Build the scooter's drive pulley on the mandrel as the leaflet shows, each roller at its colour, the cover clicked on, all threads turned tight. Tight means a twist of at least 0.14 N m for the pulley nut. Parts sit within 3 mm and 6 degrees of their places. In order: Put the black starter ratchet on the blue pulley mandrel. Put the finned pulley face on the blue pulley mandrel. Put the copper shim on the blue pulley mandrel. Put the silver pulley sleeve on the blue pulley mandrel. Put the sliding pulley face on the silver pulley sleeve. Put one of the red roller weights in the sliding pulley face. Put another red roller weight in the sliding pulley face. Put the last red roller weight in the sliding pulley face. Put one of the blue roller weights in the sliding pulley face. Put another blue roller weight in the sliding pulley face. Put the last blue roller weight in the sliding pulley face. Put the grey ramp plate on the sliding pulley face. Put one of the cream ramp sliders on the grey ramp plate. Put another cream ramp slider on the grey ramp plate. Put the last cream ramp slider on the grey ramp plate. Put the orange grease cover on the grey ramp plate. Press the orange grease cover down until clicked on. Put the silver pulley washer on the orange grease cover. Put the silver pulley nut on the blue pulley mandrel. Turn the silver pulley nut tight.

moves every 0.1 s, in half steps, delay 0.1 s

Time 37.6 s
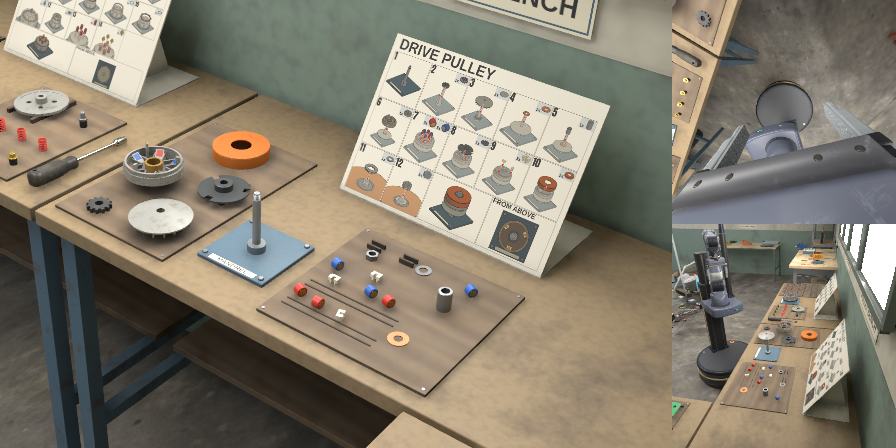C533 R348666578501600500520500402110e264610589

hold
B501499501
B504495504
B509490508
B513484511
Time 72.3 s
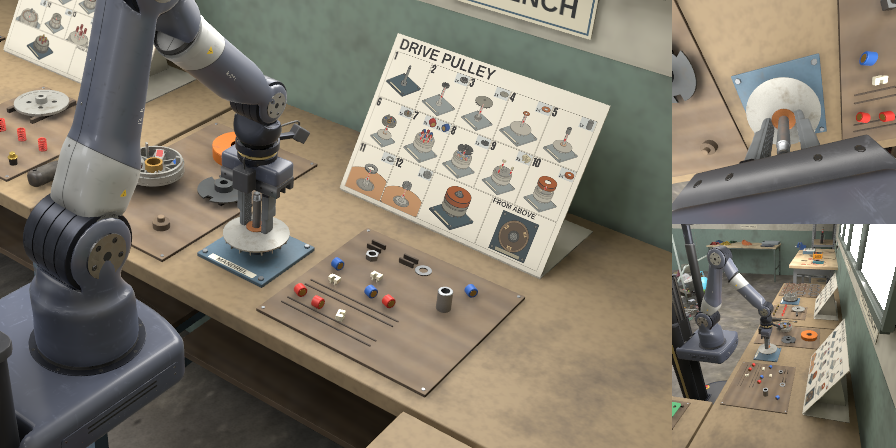C533 R475738611500600500583501445033e439617569

hold
R498500499499500502512
hold
hold
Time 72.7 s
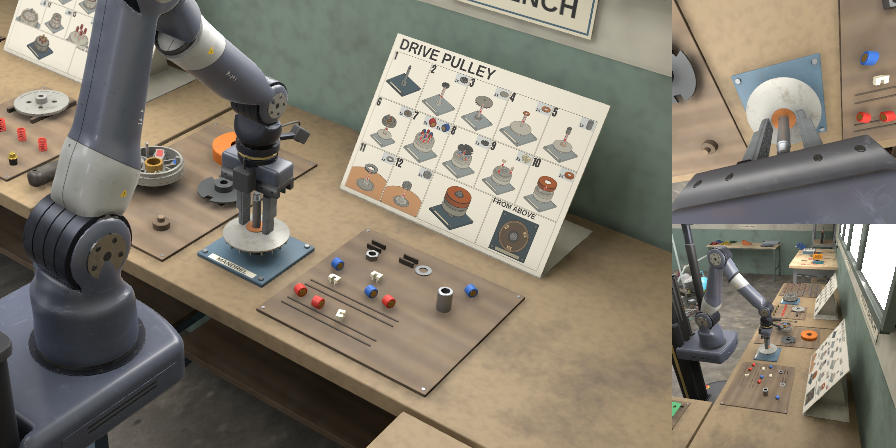C533 R475738611499600500583501445045e439617569

hold
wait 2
R499494502
R499482502
R498454501
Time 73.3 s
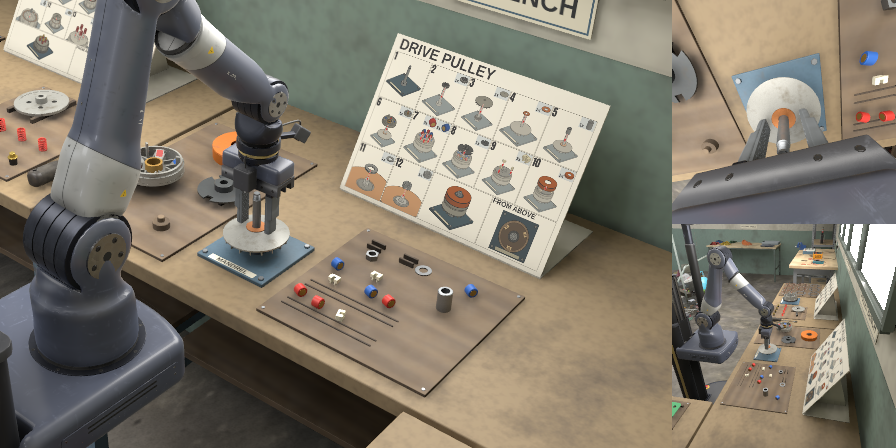C533 R475736611499600500583501445045e438616568

R498428499499500498492
R498406499
R498400501500500500500
R498416501
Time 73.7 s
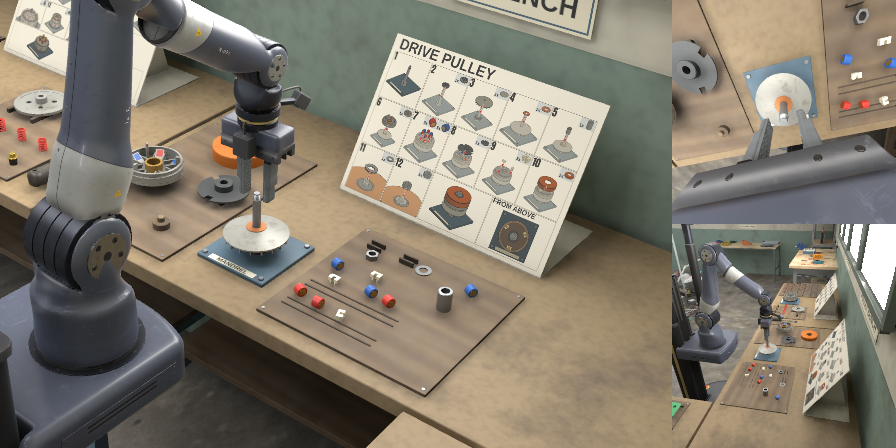C533 R475717611500600500584500445037e430612557

R500440500
R502468499
R507488498
R524500490
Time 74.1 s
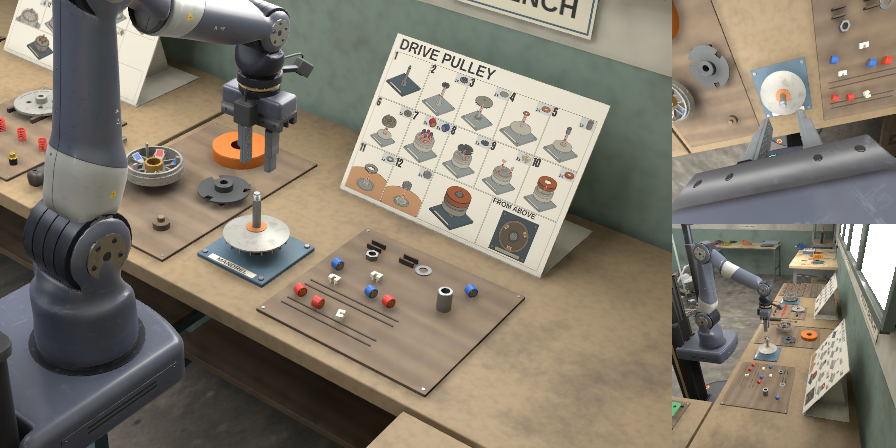C533 R476709611499600500583501445037e427611554

R545502480
R572500467500502500500
R594500457
R608502450500502500500
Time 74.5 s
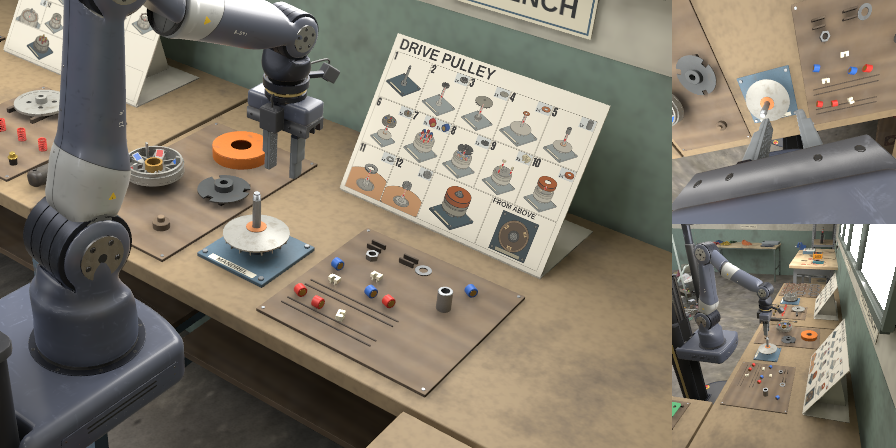C533 R491709604499600500583501444037e433613556

R614502446
R621500444499502498500
R618500445499502498500
R620502446499502498500
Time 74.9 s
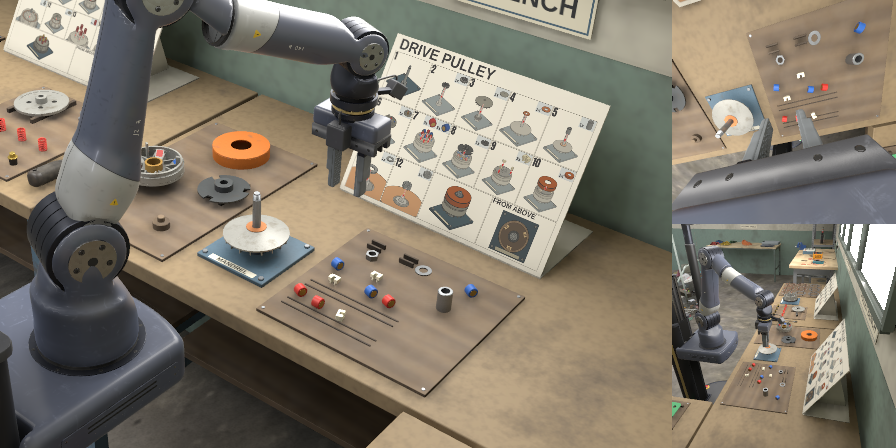C533 R514709593499600500582501443037e443615557

R618502445
R613500448501502498500
R601500453
R580500463499502498500
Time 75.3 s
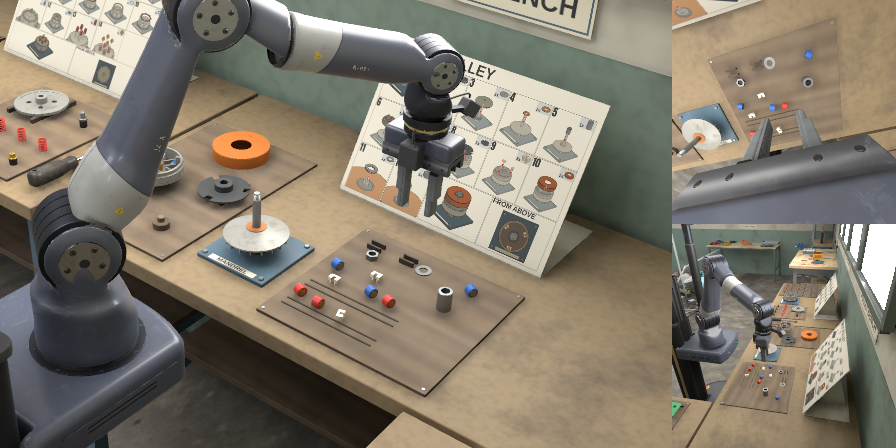C533 R542709580499600501582501442037e464624557

R558502473
R531506486
R514516494
R502540499
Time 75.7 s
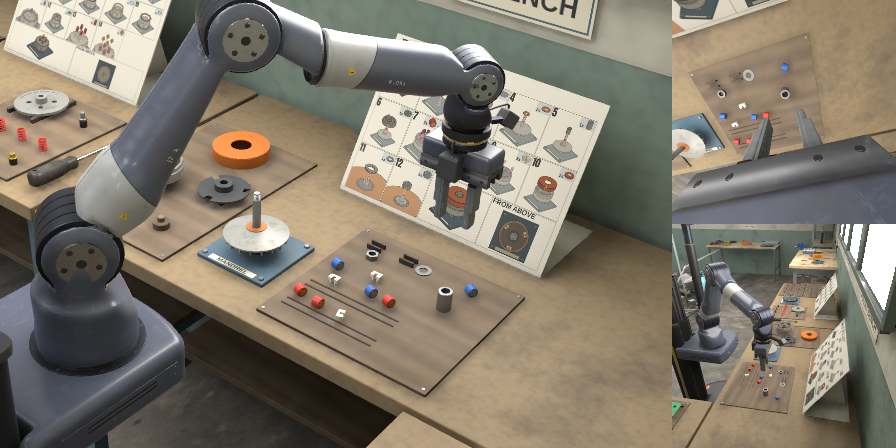C533 R550710576500600500581500442037e471629557

R498564501
R498586501
R498594501
R496588499
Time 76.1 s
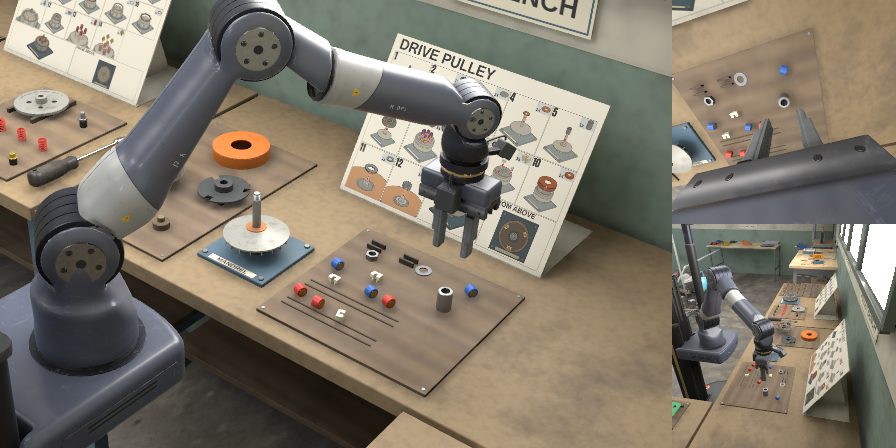C533 R551725576500600500581500442037e474631557

R496572501
R498546501
R498524501
hold
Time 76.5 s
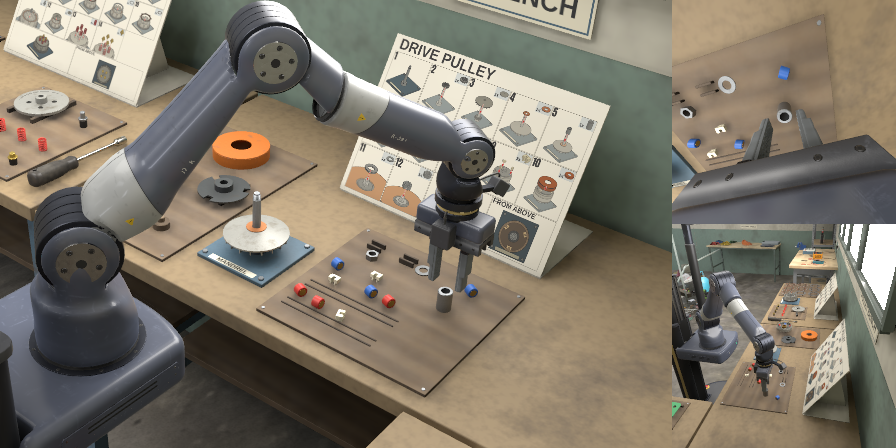C533 R551739576500600500581500442037e480636559

hold
hold
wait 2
R498510499
R499520498
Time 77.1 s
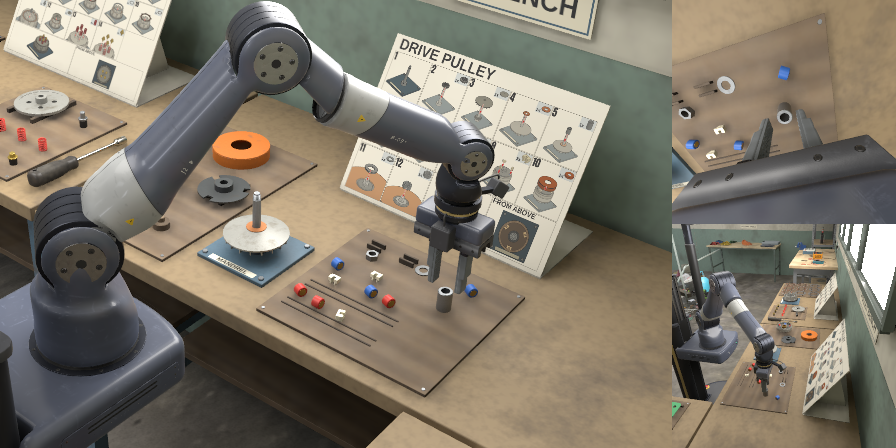C533 R551740576500600500581500442037e480637559

R499526498
R498524499
R498518501
R498512501
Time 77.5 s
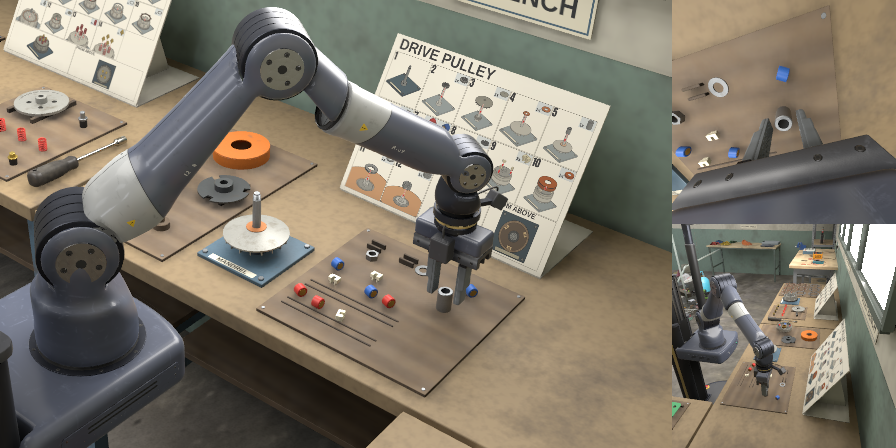C533 R551745576500600500581500442037e482639559

R498506501
hold
R498500499500500500481
hold
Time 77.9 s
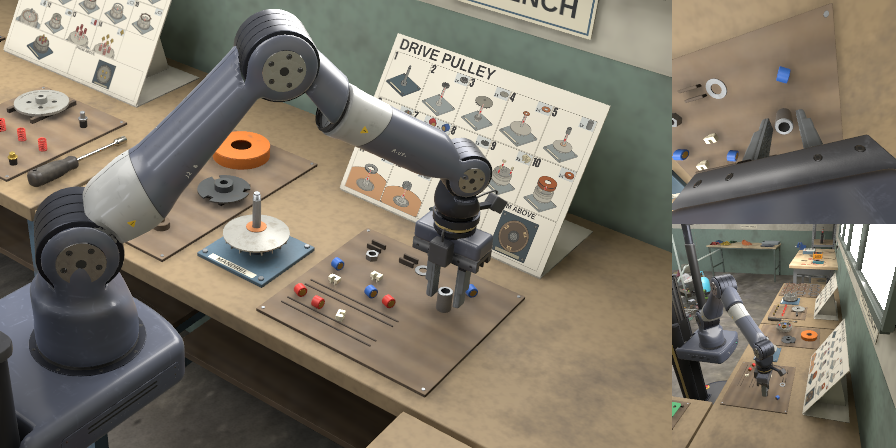C533 R551746576500600500581500442033e482639559

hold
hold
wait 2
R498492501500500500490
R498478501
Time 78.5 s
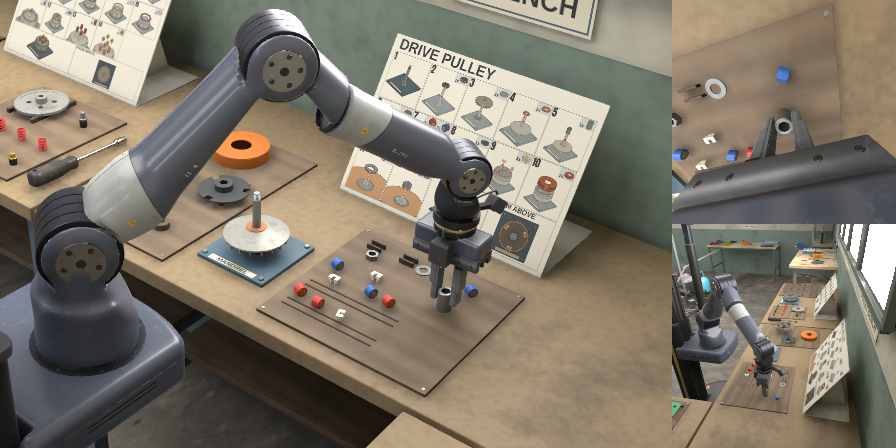C533 R551746576500600500581500442024e482639559

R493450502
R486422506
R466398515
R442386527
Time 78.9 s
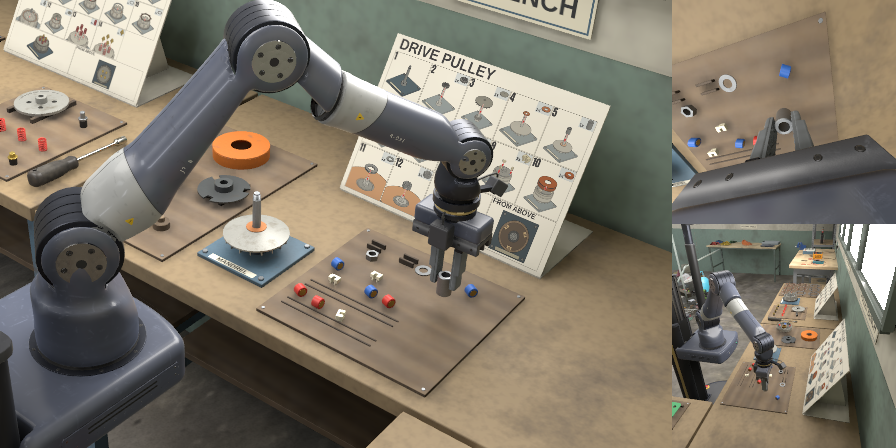C533 R549736576500600500581500442024e478635559

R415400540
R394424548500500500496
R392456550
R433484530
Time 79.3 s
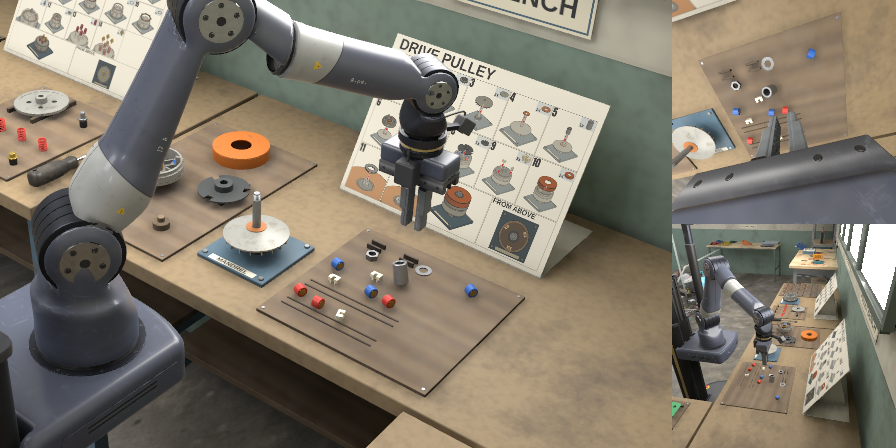C533 R530713586501600500581499442018e455619558

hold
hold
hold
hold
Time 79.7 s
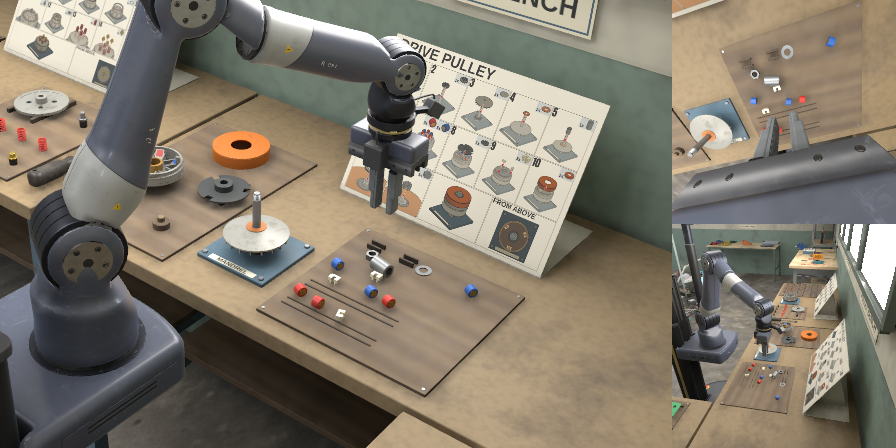C533 R525713588500600500581500442018e453619558

R498502501498498499517
R497504503496492501500
R498510508490480505500
R501520511483468510500
